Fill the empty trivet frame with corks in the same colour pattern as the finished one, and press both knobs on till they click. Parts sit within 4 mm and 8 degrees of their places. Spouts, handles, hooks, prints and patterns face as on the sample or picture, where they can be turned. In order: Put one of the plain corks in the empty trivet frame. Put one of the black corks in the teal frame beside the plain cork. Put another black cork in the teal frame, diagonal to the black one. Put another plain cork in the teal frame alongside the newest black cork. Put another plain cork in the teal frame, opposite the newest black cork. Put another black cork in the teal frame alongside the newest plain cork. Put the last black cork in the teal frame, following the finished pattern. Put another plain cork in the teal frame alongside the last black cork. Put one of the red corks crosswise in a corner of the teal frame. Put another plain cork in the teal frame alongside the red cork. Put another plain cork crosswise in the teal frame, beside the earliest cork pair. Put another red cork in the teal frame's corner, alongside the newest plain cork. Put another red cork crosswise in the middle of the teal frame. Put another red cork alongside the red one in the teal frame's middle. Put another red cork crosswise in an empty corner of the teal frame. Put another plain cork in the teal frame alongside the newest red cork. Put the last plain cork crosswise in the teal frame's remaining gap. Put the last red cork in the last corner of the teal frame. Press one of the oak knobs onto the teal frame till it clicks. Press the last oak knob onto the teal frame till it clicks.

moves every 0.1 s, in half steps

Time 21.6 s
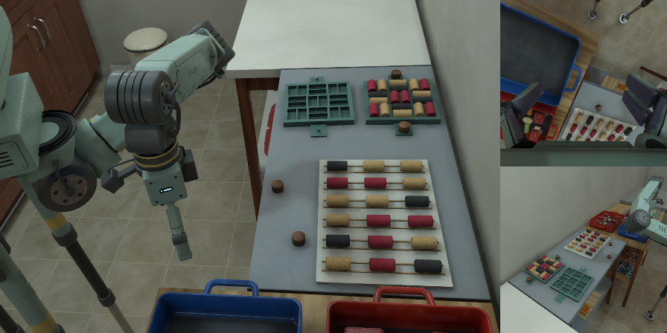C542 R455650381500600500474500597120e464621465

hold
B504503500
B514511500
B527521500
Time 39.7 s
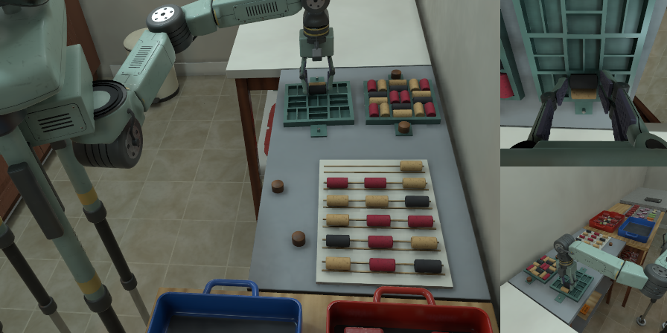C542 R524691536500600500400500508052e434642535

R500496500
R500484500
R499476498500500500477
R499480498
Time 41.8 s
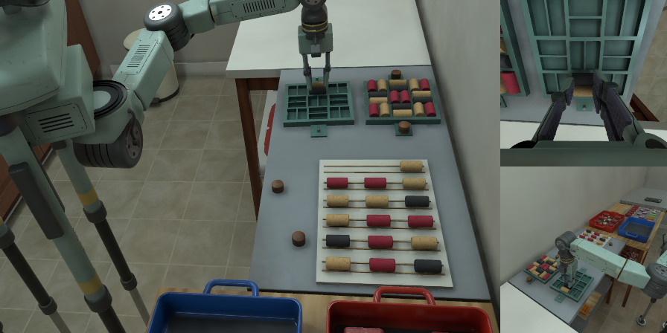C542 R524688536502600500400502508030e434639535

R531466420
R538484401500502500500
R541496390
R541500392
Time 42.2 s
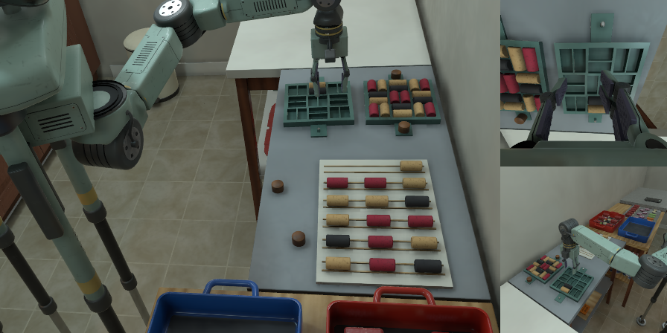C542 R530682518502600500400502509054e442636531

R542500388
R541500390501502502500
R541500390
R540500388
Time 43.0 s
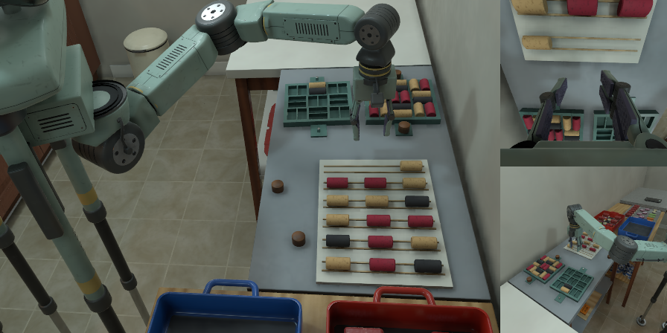C542 R549681469500600500401500510054e470633512

R542500388
R541500392
R539500393
R540502395500502500500
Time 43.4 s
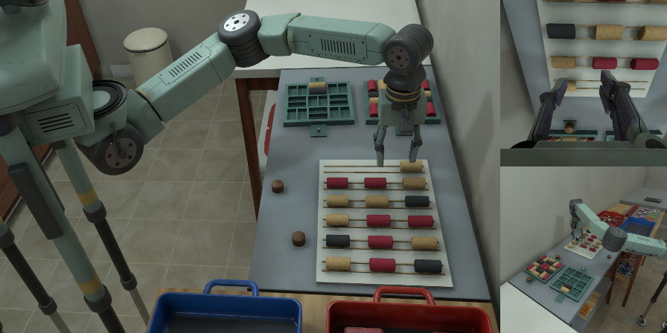C542 R558681446500600500401500510054e483633495

R535506406
R528510423
R518514453
R510518478
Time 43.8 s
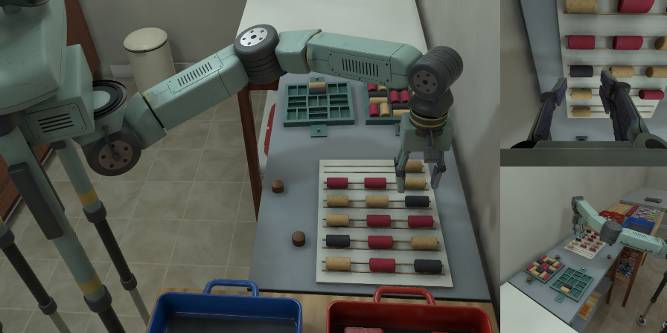C542 R563683429499600500401499511054e491635481

R505516494
R499510498
hold
R500502500
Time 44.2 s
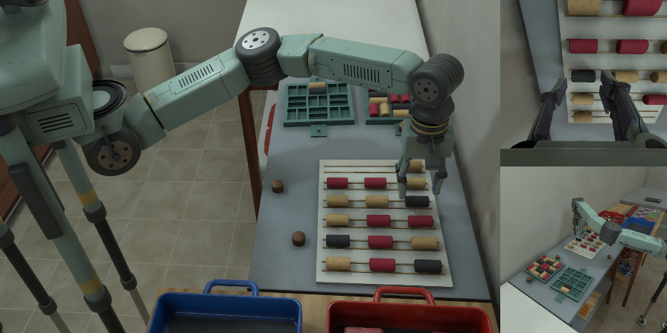C542 R564686428500600500401500511054e491636481

hold
hold
R500508500
R500516500
R501522502
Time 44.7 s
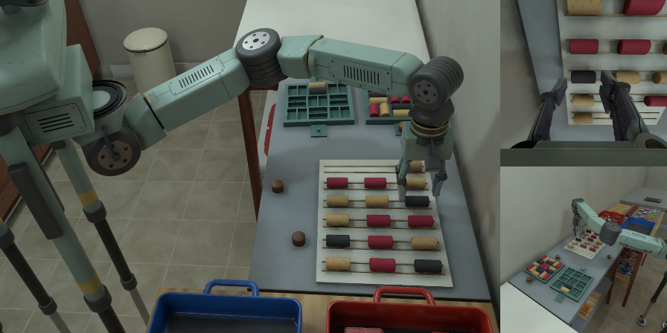C542 R564687428500600500401500511054e491637481

R501522502
R500516500
R500510500
hold
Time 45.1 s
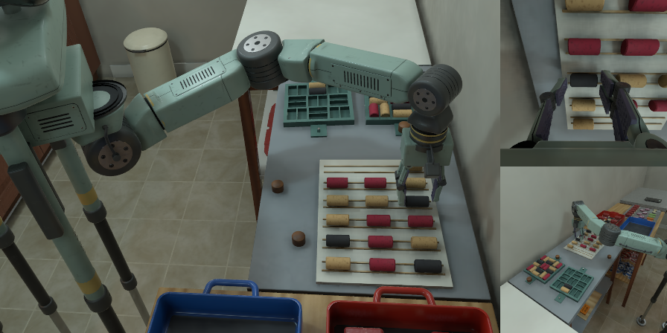C542 R564691428500600500401500511054e492638482

R500502500
R500500500500500500487
hold
hold
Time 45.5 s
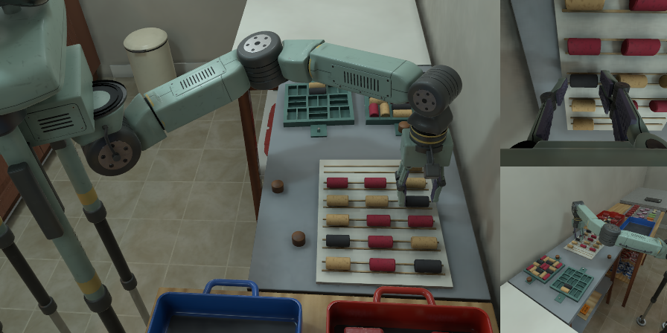C542 R564691428500600500401500511053e492638482

hold
hold
hold
R500498500500500500495
R500488500
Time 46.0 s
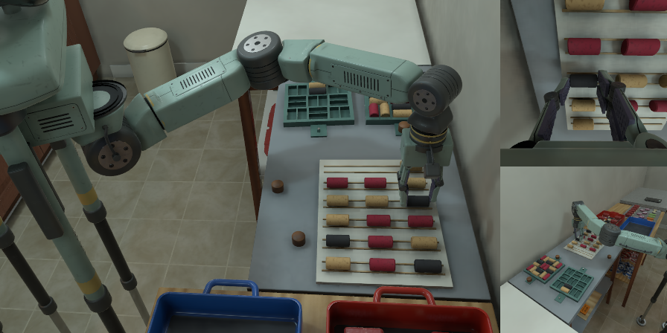C542 R564691429500600500401500511045e492638482

R499472502
R493452512
R484440530
R469450557500498500500
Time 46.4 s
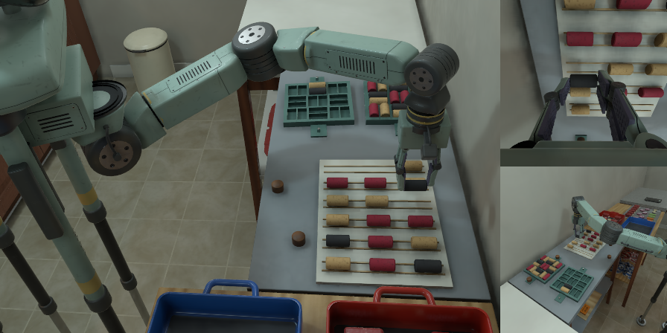C542 R562681433500600500401500511045e490634484

R455468582
R451488596
R448496601
R448500599
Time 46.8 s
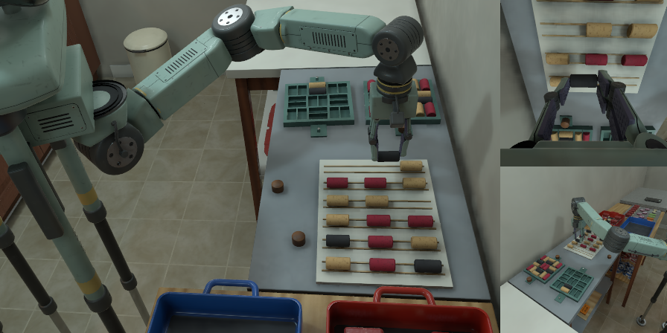C542 R551678452501600500401501511045e479631501

R448500599
R448502599501498502500
R448502599
R447500597
